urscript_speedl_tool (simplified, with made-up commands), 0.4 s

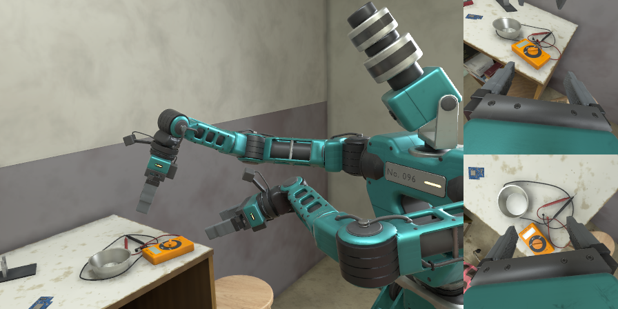R -235 305 923, -42 91 -8, -14 2 99, 93. L -52 362 888, -87 41 27, 29 -1 96, 94. Camera 439, -1 21 98, 100 6 0

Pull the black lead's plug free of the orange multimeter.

halt
